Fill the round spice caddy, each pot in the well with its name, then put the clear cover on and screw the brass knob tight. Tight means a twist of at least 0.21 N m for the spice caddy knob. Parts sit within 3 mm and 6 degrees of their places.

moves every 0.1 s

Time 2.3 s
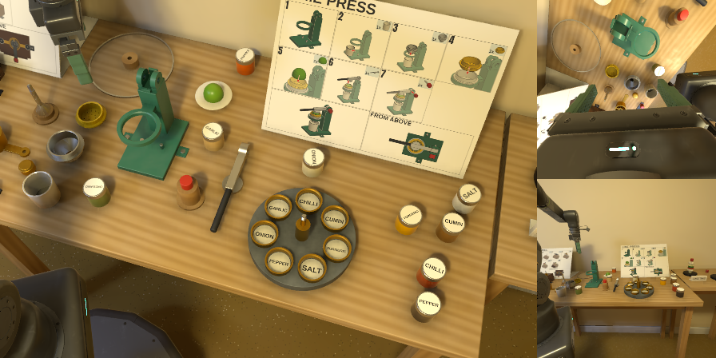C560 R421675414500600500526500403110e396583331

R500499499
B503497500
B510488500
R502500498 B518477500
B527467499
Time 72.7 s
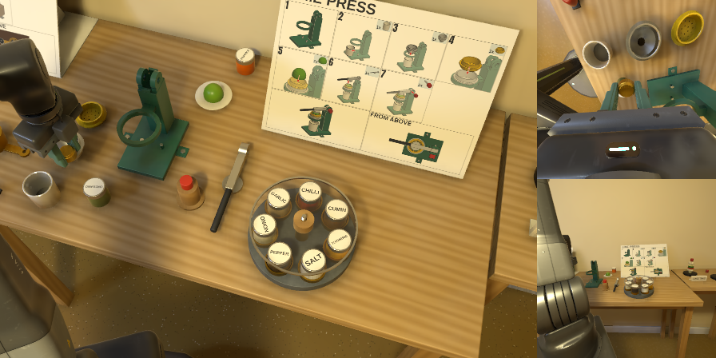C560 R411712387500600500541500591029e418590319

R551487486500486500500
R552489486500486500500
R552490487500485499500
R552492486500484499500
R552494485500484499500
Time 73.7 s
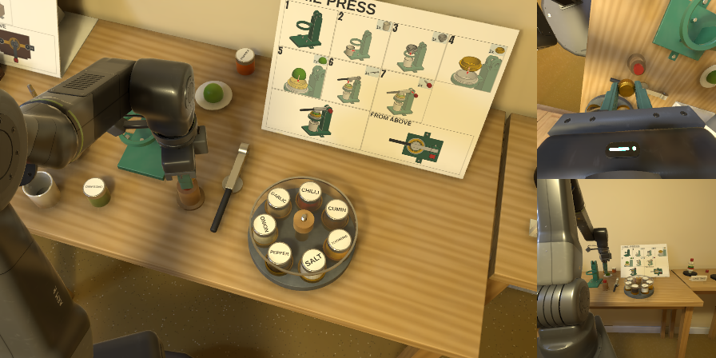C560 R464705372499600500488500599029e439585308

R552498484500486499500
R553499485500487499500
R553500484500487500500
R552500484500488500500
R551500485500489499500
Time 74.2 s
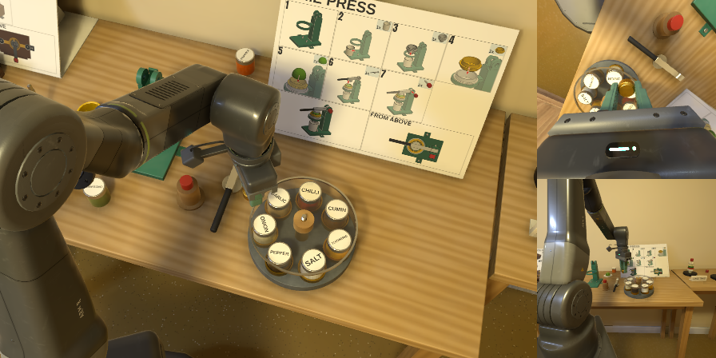C560 R492705364499600500463500593029e449587309

R549502486500491499500
R544504487500493499500
R531505490500495499500
R518505494500497499500
R507503497
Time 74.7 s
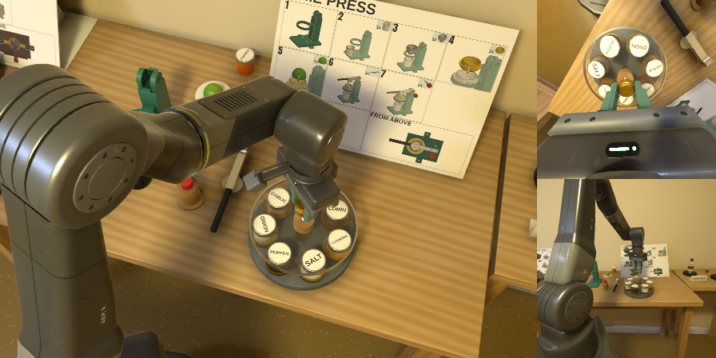C560 R515707357500600500450500587029e459590312

hold
R499499499500500500500
hold
hold
R499502500
R499505499
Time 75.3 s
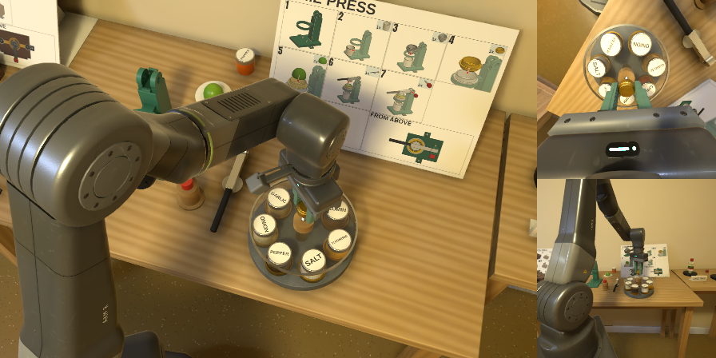C560 R515709357500600500450500587029e460590312

R498508499
R498510499
R499509499
R500506499
R500503499
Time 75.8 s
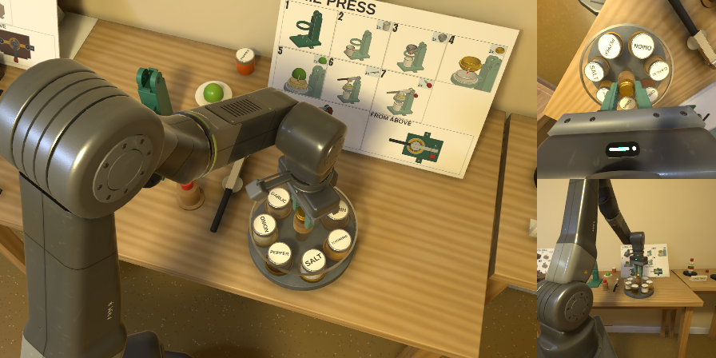C560 R515713357500600499450501587029e462592315

hold
hold
R500500500500513500500
R500500500500528500500
R500500500501542500500
R499500499500552500500
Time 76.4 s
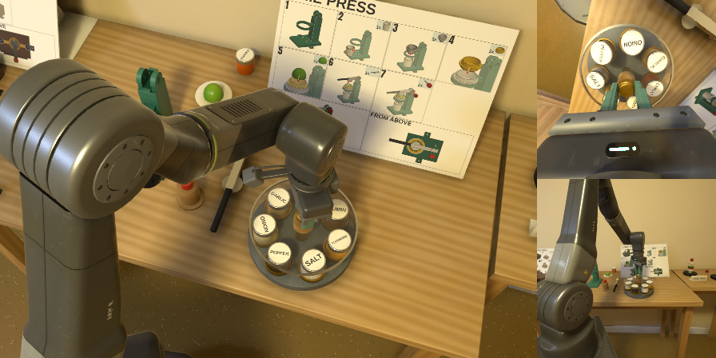C560 R515713357500600500486500599029e462592315

R499500499500557500500
R499500499500558500500
R499500499500558500500
R499500499500558500500
R499500500500558500500
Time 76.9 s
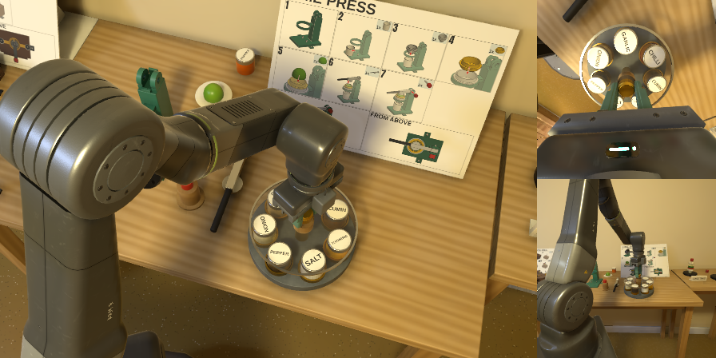C560 R515713357500600500581500559029e462592315

R499500500500558500500
R499500500500557500500
R499500500500557500500
R499500500499558500500
R499500500499558500500
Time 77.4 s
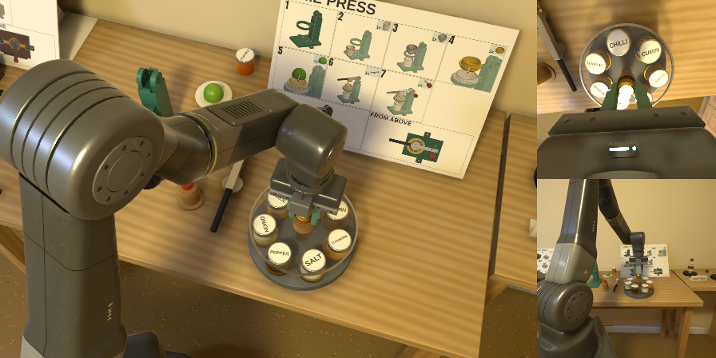C560 R515713357500600500590500456029e462592315

R499500500500558500500
R499500500500558500500
R499500500500557500500
R499500500500557500500
R499500500500558500500
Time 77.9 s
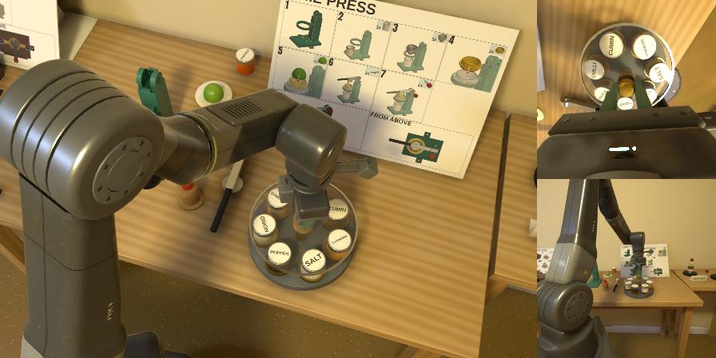C560 R515713357500600500503500400029e462591315

R499500500500558500500
R500500500500558500500
R500500500500558500500
R500500500500558500500
R500500500499557500500
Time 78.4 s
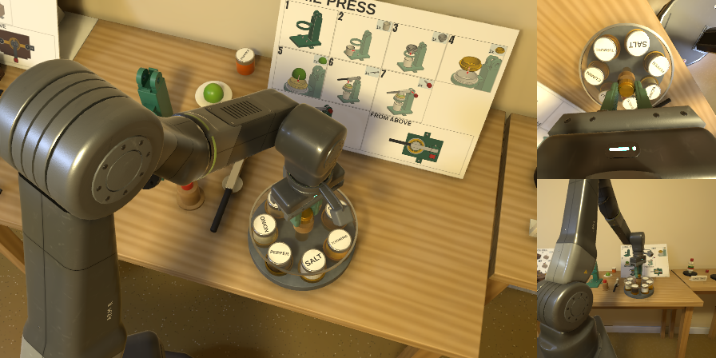C560 R515713357500600501413501451029e462591315

R500500500499557500500
R500500500500556500500
R500500500500547500500
R500501500500535500514
R500501500500520500510
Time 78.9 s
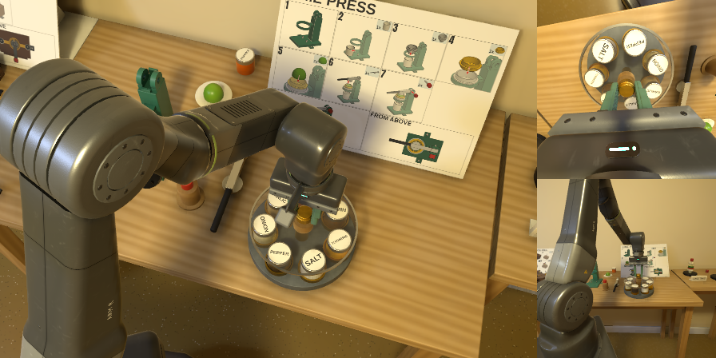C560 R515713357500600500408500539029e462592315

hold
hold
hold
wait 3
R499499499
hold
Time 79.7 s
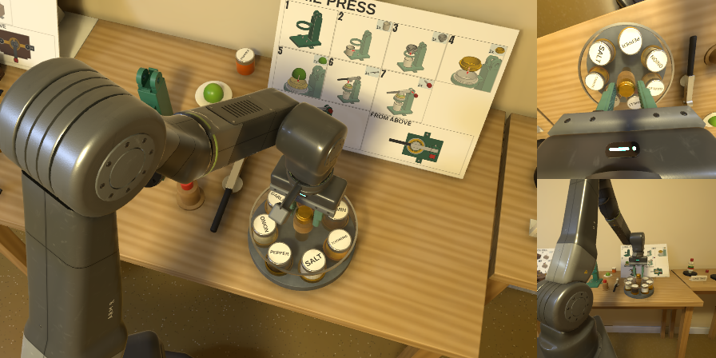C560 R515714358500600500411500545039e462592315

R497499498
hold
hold
hold
R499499499500486500500
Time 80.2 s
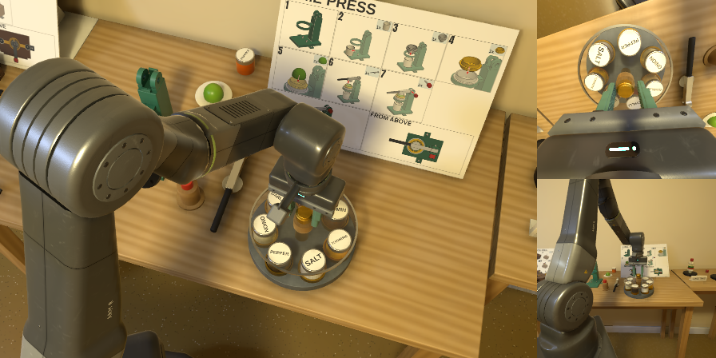C560 R514714357500600500409500542039e462592315

R499498499500471500500
R499498499500457500500
R500498499501446500500
R500498499501441500500
R499498498500441500500
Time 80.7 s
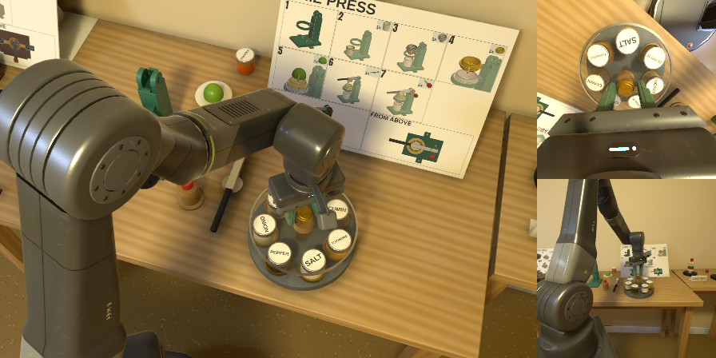C560 R514713357500600500412501453039e461591314

R499499498500441500500
R500500499500440500500
R500500499500440500500
R499499499500441500500
R499499499500441500500
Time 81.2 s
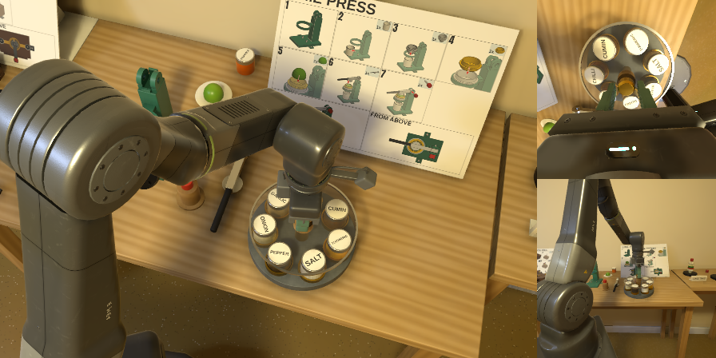C560 R514713357500600500492500400039e461591314

R499499499500440500500
R500499499500440500500
R500499499500441500500
R500500499500441500500
R499500499500440500500
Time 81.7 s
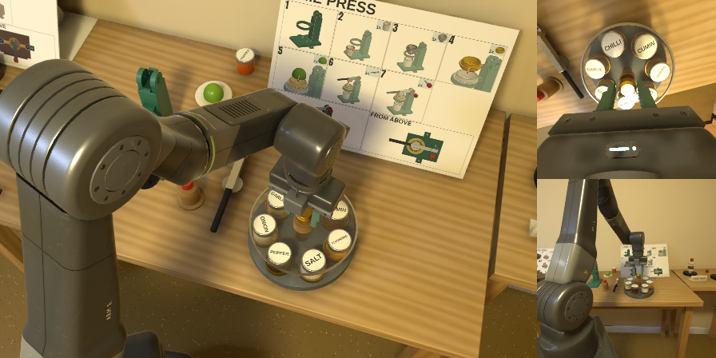C560 R514713357500600500592500460039e461591314

R499499499500440500500
R499499499500441500500
R500499499500441500500
R500499499500440500500
R500499499500440500500
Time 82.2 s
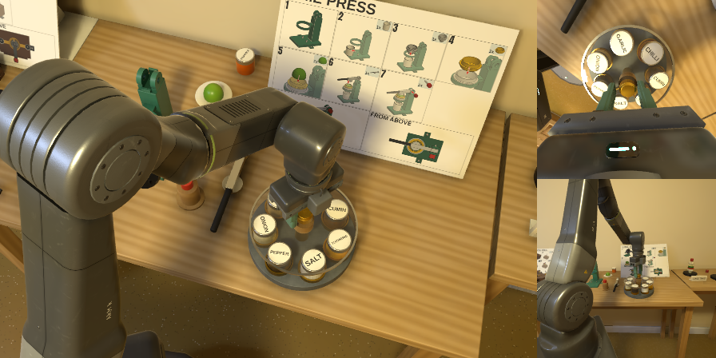C560 R514713357500600500583500556039e461591315

R500500499500441500500
R499500499500441500500
R499499499500441500500
R500499499501440500500
R500499499501442500500
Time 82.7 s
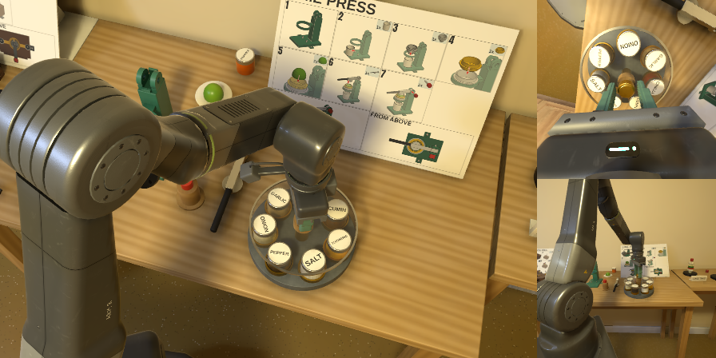C560 R514713357500600500474500597039e461591315

R500499499500452500500
R499499499500464500479
R499500499500480500500
hold
hold
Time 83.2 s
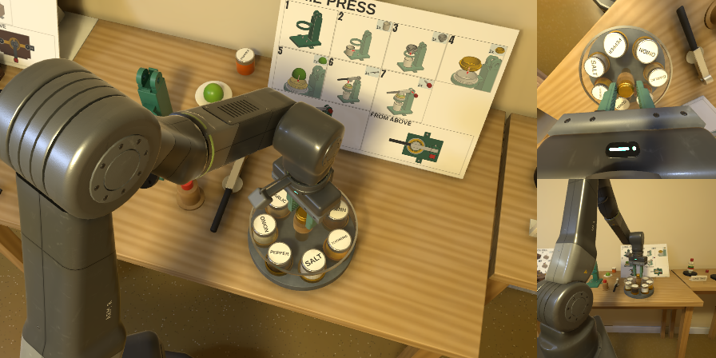C560 R514713357500600499435501576029e461591315

hold
hold
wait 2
R499499500500514500500
R499499500500529500500
R499499500501544500500
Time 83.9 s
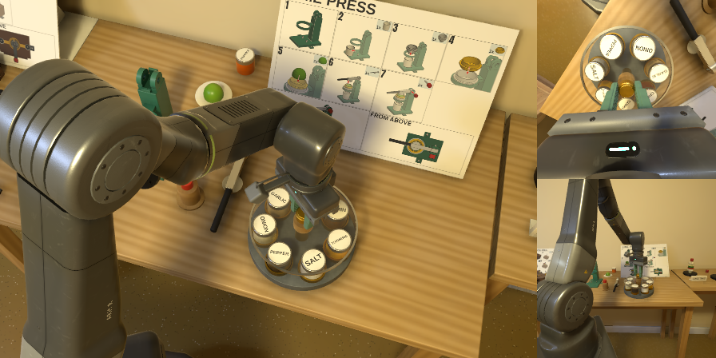C560 R514713357500600499447501584029e461591315

R499499500500554500500
R499499500500559500500
R499499499500560500500
R499499499500560500500
R499499499500560500500
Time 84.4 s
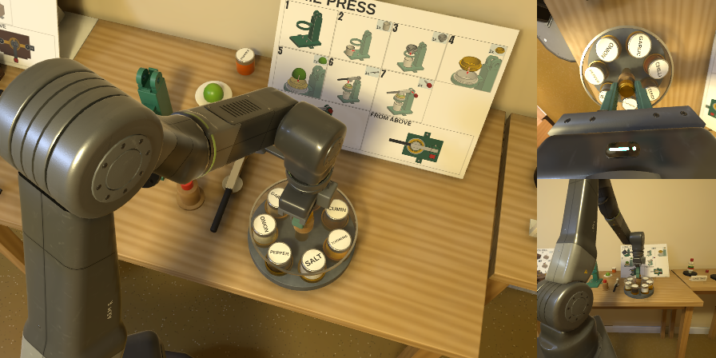C560 R514713357500600500545500589029e461591315

R498499498500559500500
R498499498500559500500
R498499498500560500500
R498499497499560500500
R497499497499560500500
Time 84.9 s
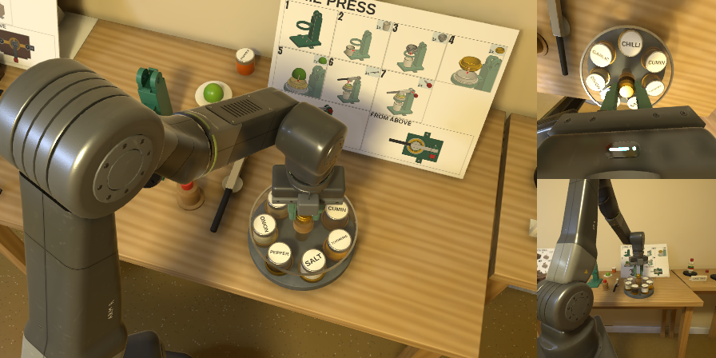C560 R515713358500600500600500498029e462591315

R497499497500560500500
R496499498500559500500
R497499498500559501500
R496499498500560501500
R496499498500560501500
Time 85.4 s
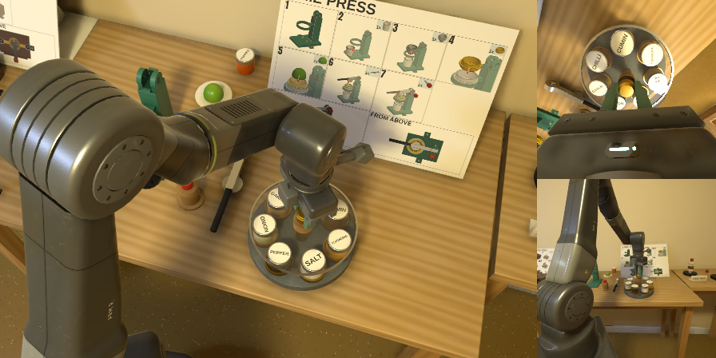C560 R515713357501600500531500405029e461591314

R496499499500559501500
R496499499500559501500
R496499499500560501500
R496499499500560500500
R496499500501560500500
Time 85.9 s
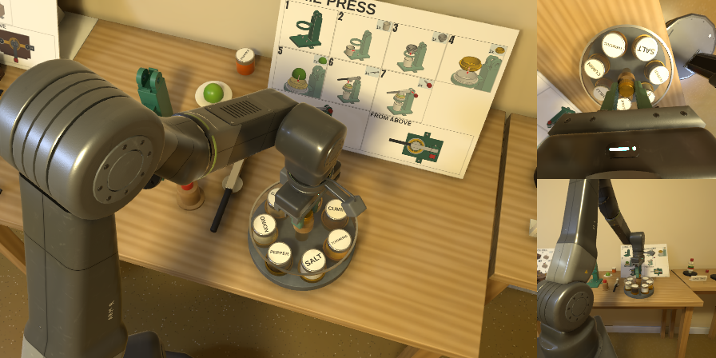C560 R515713357501600500428500431029e461591315

R497500500501559500500
R497499500501559500500
R497499500501558500500
R497499500501549500500
R497499500501536500514
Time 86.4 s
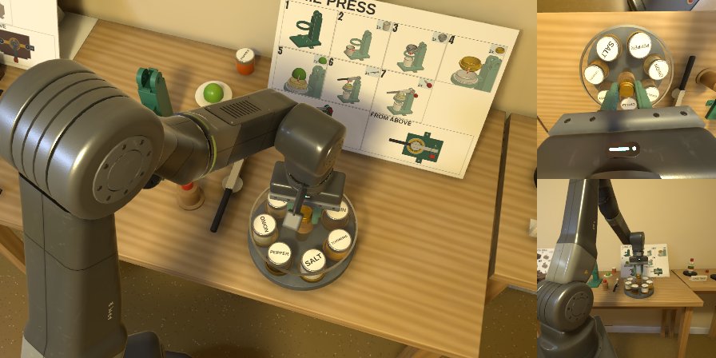C560 R515713357500600500404500528029e461591315

R497499500500520500510
hold
hold
hold
R500500499
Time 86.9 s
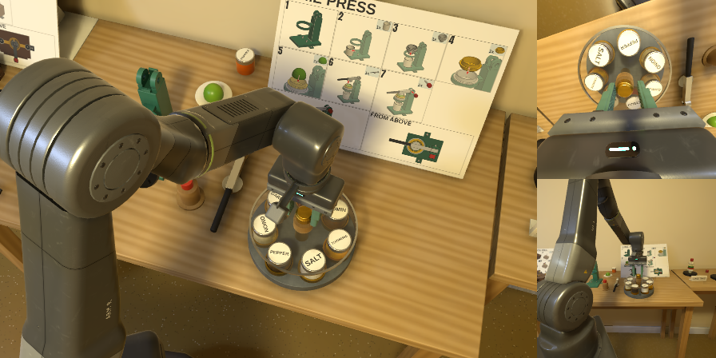C560 R514713357500600499411500545039e461591315

hold
hold
hold
hold
R500499499501486500500
R500499499501471500500
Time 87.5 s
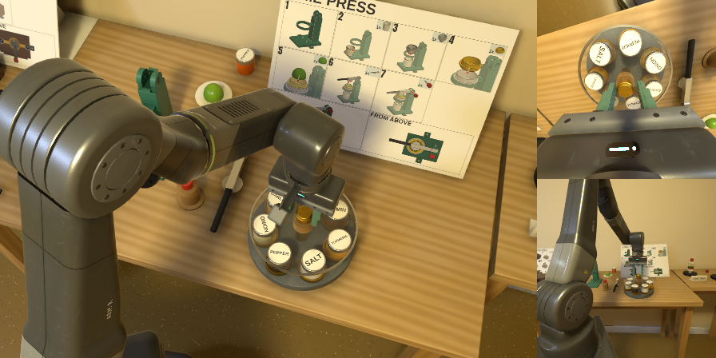C560 R514713357500600500407500537039e461591315

R499499499500457500500
R499499499500446500500
R499499499500441500500
R500500499500441500500
R499500499500441500500
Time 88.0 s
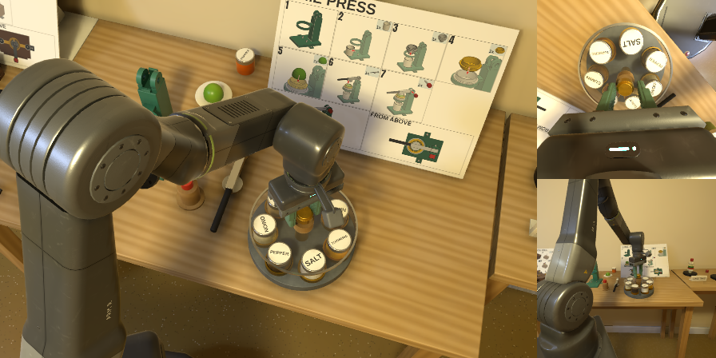C560 R514713357500600500412500453039e461591315

R499499499500440500500
R499499499500440501500
R500499499500441501500
R500500499500441500500
R500499499500440500500
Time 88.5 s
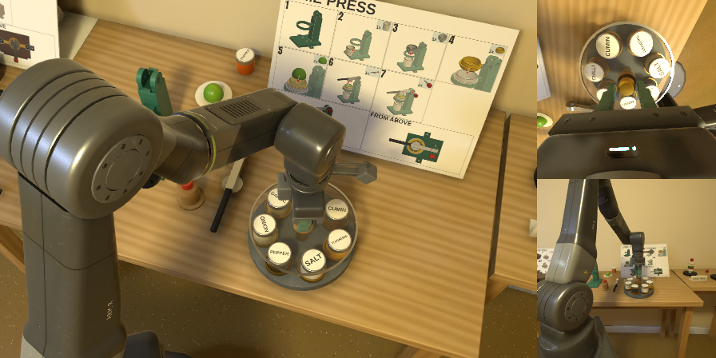C560 R514713357500600500503500400039e461591315

R499499499500440500500
R499499499501441500500
R499500499500441500500
R500500498500441500500
R500499499500440500500
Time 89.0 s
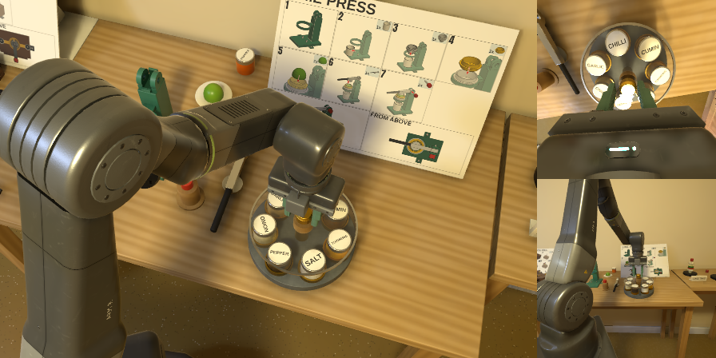C560 R514713357500600500595500470039e461591315

R500499499500440500500
R499499499500440500500
R499499499500441500500
R500499499500441500500
R500500499500441500500
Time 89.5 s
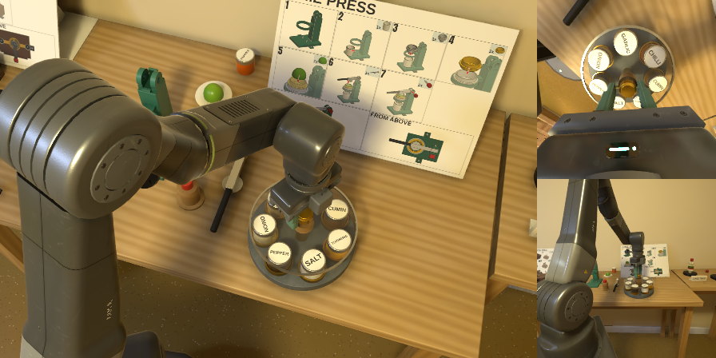C560 R514713357500600500576500565039e461591315

R500500499500440500500
R499499499500440500500
R499499499500441500500
R500499499500443500500
R500499499500452501500
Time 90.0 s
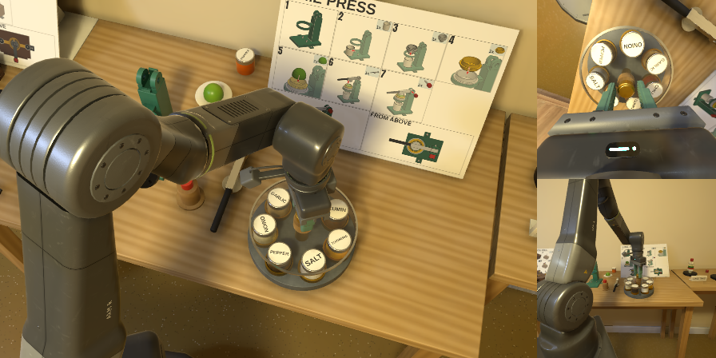C560 R514713357501600499465501594039e461591315

R500500499500464501479
R500500499501480500500
R499499499
R499499499500499500500
hold
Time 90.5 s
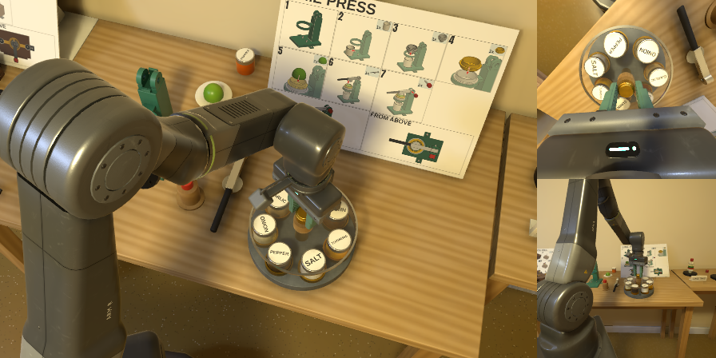C560 R514713357500600500435500576030e462591315

hold
hold
hold
R499499500500514500500
R499499500500530500500
R499500500500544500500
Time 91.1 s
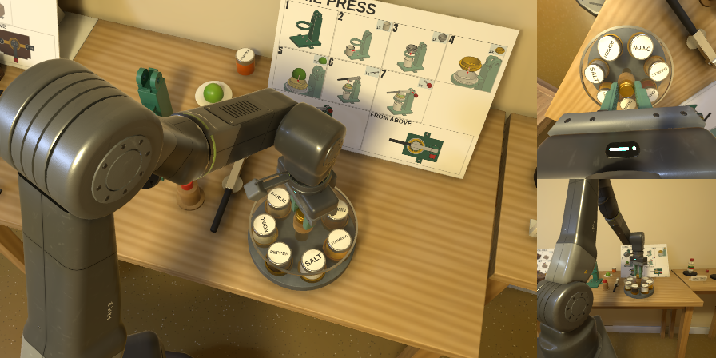C560 R514713357500600500460500592029e462591315

R499500500500554500500
R499500500500559500500
R499500499500560500500
R499500499500560500500
R499500499500559500500
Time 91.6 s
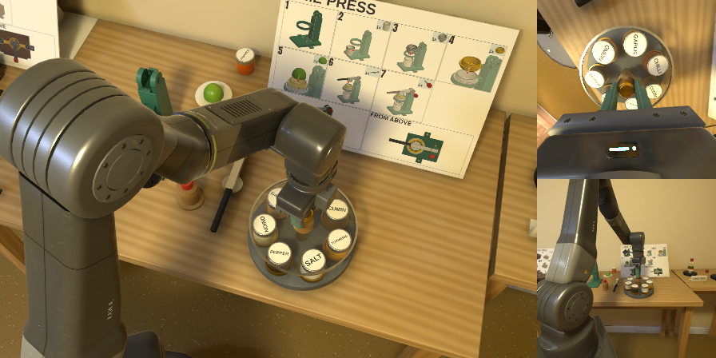C560 R514713357500600500555500584029e462591315

R498500498499559500500
R498500498499560500500
R498500498499560500500
R498500498500559500500
R497500498500559500500
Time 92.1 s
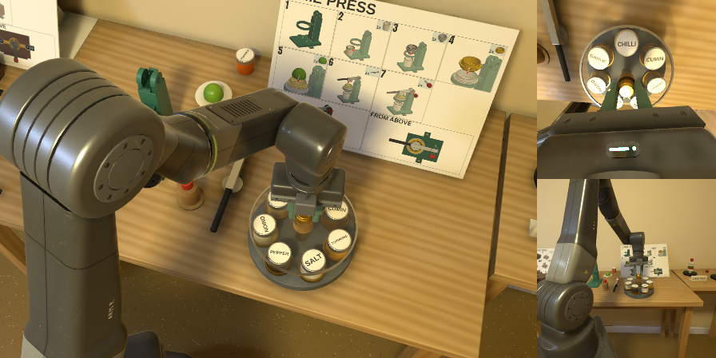C560 R515713358500600500597500476029e462591315

R497500497500560500500
R497500498499560500500
R496500498499560501500
R496500498500559501500
R496500498500559501500
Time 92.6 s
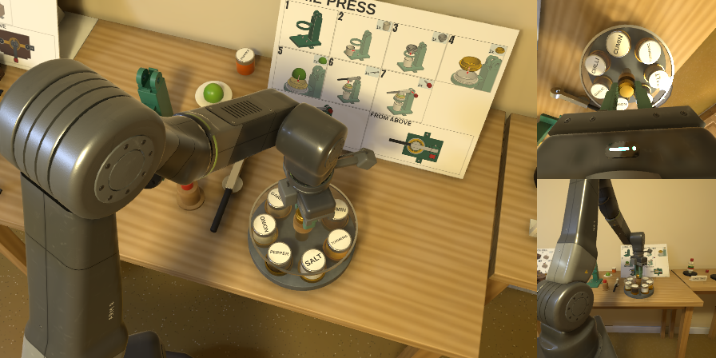C560 R515713357500600500521500402029e462591315

R496500498500560501500
R496500499500560501500
R497500499500560500500
R497500499500559500500
R497500499500559500500
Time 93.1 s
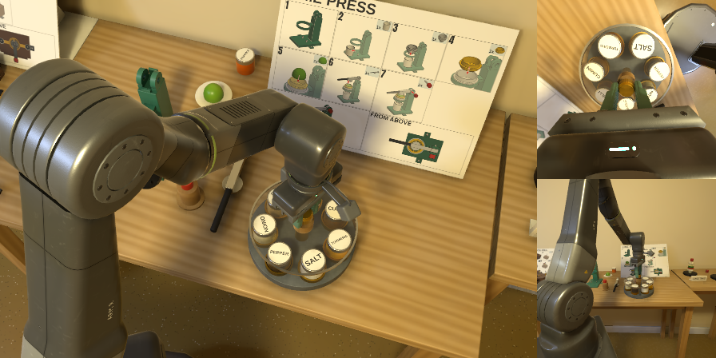C560 R515713357501600500428500431029e462591315

R497500499500560500500
R497500499500560500500
R497500499500558500500
R497500499500548500500
R497500499500536500515
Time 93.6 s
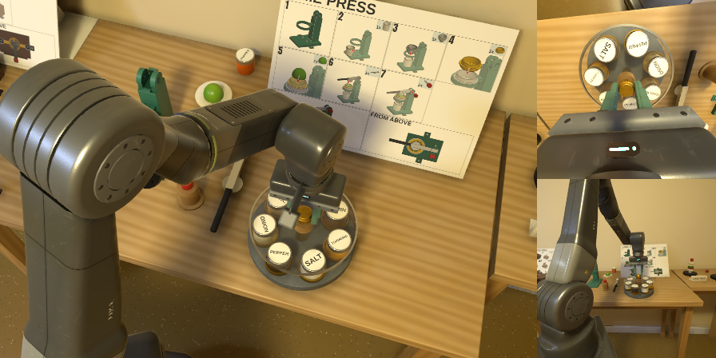C560 R515713357500600500404500528029e462592315

R497500499500520500510
hold
hold
R500499499
hold
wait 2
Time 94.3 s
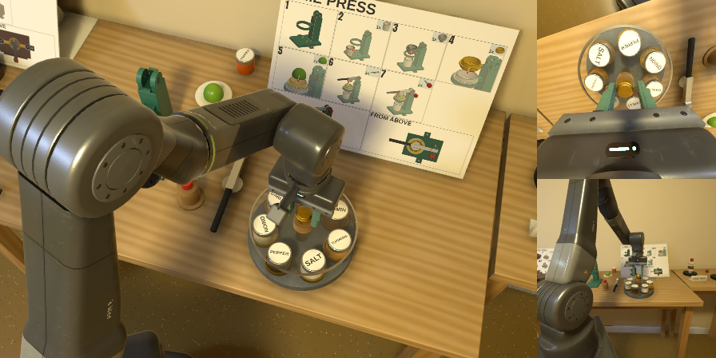C560 R514714357500600500410500544039e462592315

hold
R500499499500487500500
R500499499500471500500
R499499499501456500500
R499500499501446500500
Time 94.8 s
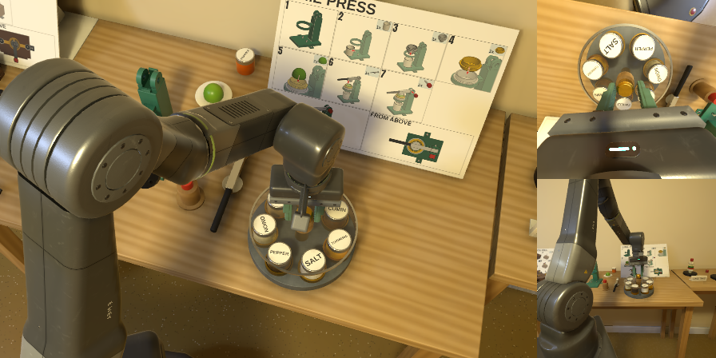C560 R514713357500600500400500496039e461591315

R499500499500442500500
R500499499500441500500
R500499499500440500500
R499499499500440500500
R499500499500441500500
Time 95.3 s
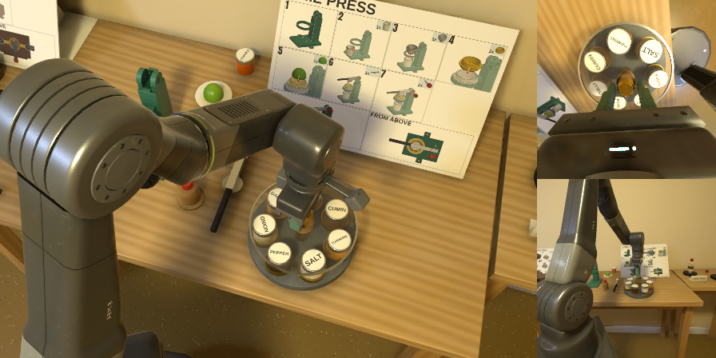C560 R514714357500600500450500413039e461591315

R499499499500441501500
R500499499500440501500
R500499499500440500500
R500500499500441500500
R499500499500441500500
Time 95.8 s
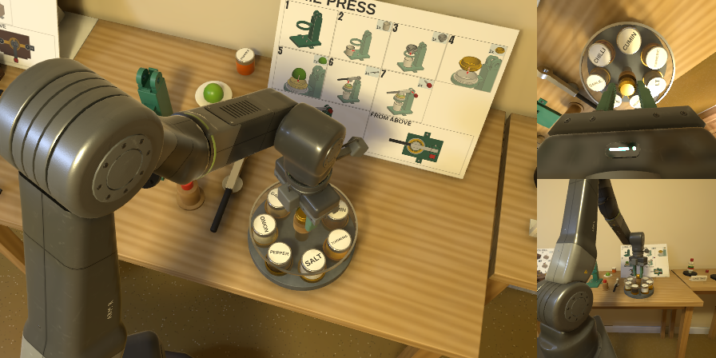C560 R514714357500600500565500424039e462592315

R499499499500440500500
R499499499500440500500
R500499499500441500500
R500500499500441500500
R500499499500441500500
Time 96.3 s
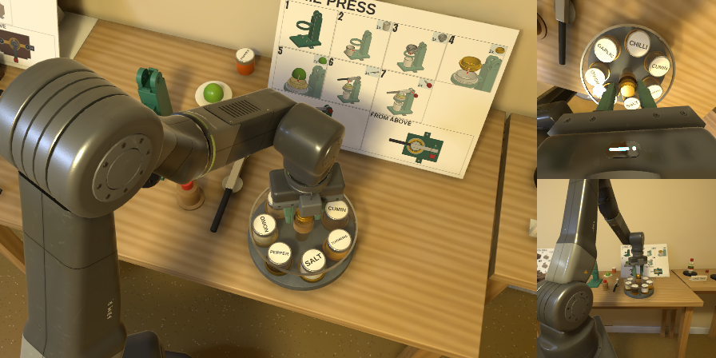C560 R514714357500600500597500526039e462592315

R499499499500440501500
R499499499500440501500
R500500499501441500500
R500500499501441500500
R500499499500440500500
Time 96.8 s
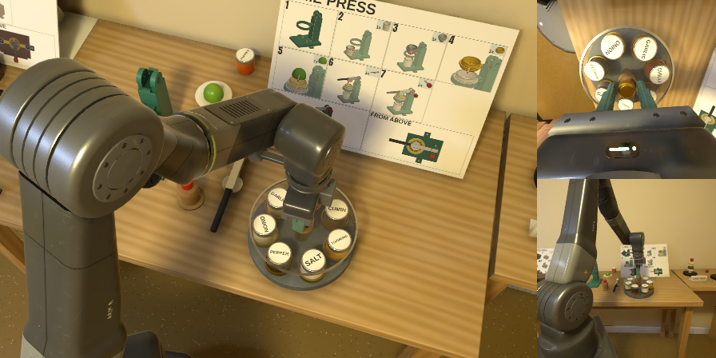C560 R514714357500600500519500598039e462592315

R499499499500440500500
R499499499501443500500
R500499499501452500500
R500499498500464500479
R499500499500480500500
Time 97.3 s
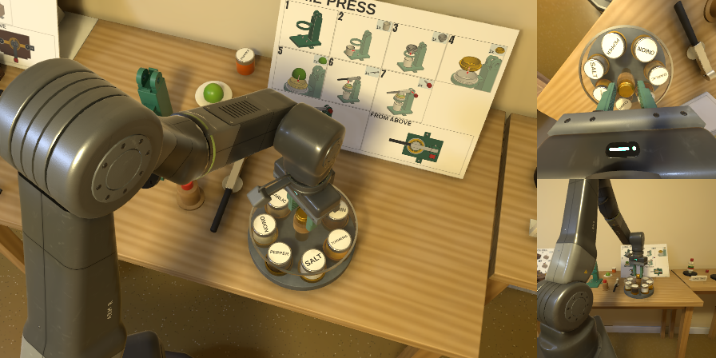C560 R514713357500600500437500578039e462591315

R499500499
hold
R500499499500500500500
hold
hold
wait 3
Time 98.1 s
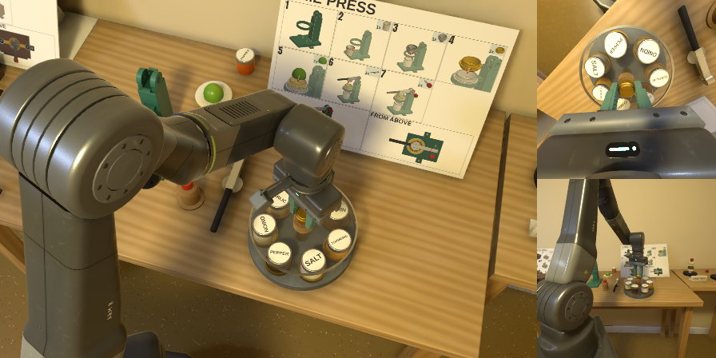C560 R514714357500600500435501576029e462592315

R499499500500514500500
R499499500500529500500
R499499500500544500500
R499499500500555500500
R499499500500559500500
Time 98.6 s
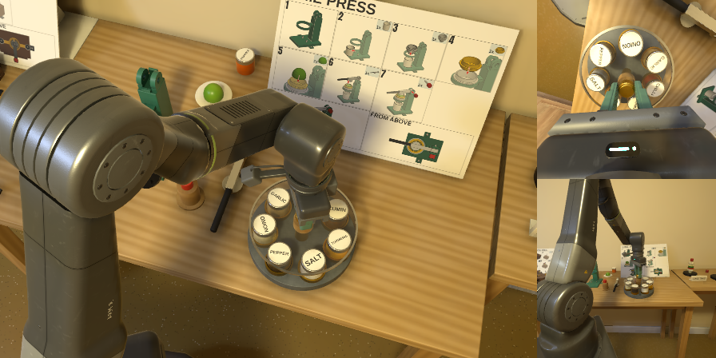C560 R514714357500600500491500600029e462592315

R499499499500559500500
R499499499500559499500
R499499499500560499500
R498499498500560500500
R498499498500559500500
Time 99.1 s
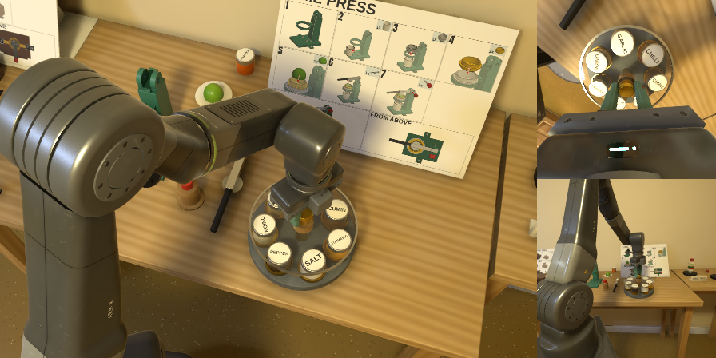C560 R514714357500600500579500561029e462592315

R498499498500559500500
R498499498500560500500
R497499497500560500500
R497499497500560500500
R497499498500560500500
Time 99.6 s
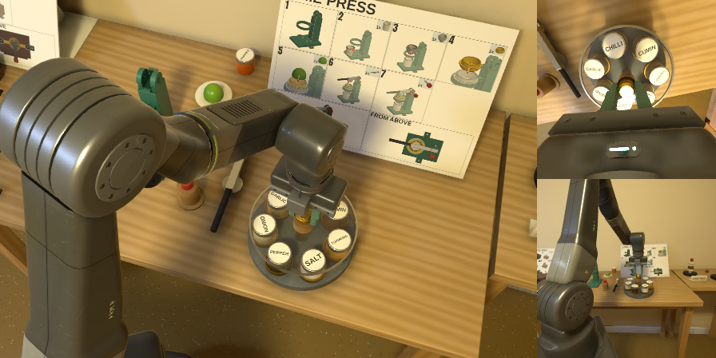C560 R515714358500600500584500445029e462592315

R496499498500559501500
R496499498500559501500
R496499498500560501500
R497499499500560500500
R497499499500560500500
